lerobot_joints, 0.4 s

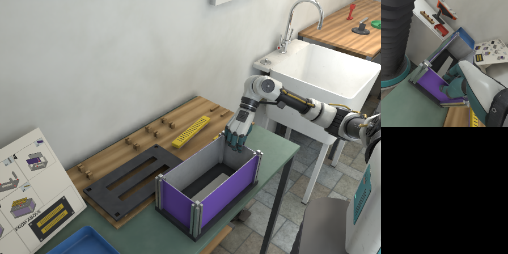R joints 15 57 111 96 -93 -52, 397 -328 989, -1 3 -100, 19 98 3, 0, tips 15 39 124, 20 53 126, 5 52 124, -12 49 122, -27 50 109. Torso joints 380. Base. Camera 248 581 1742, 28 -75 -60, -93 -37 4
{"j1.pos": 14.9, "j2.pos": 56.5, "j3.pos": 110.7, "j4.pos": 95.9, "j5.pos": -92.7, "j6.pos": -51.6, "grip.pos": 0, "thumb_x.pos": 14.6, "thumb_y.pos": 38.6, "thumb_z.pos": 124.3, "index_x.pos": 20.3, "index_y.pos": 53.4, "index_z.pos": 125.8, "middle_x.pos": 4.5, "middle_y.pos": 51.9, "middle_z.pos": 124.3, "ring_x.pos": -12.5, "ring_y.pos": 48.7, "ring_z.pos": 121.7, "little_x.pos": -27.3, "little_y.pos": 49.9, "little_z.pos": 109.4, "t1.pos": 379.6, "forward.pos": 0.0, "left.pos": 0.0, "turn_left.pos": 0.0}

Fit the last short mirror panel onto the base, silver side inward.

{"j1.pos": 14.9, "j2.pos": 56.5, "j3.pos": 110.7, "j4.pos": 95.9, "j5.pos": -92.8, "j6.pos": -51.6, "grip.pos": 9, "thumb_x.pos": 14.7, "thumb_y.pos": 33.1, "thumb_z.pos": 124.7, "index_x.pos": 20.4, "index_y.pos": 59.7, "index_z.pos": 125.9, "middle_x.pos": 4.5, "middle_y.pos": 58.0, "middle_z.pos": 124.5, "ring_x.pos": -12.6, "ring_y.pos": 55.8, "ring_z.pos": 122.9, "little_x.pos": -28.3, "little_y.pos": 55.0, "little_z.pos": 109.4, "t1.pos": 379.6, "forward.pos": -0.1, "left.pos": -0.2, "turn_left.pos": 0.0}
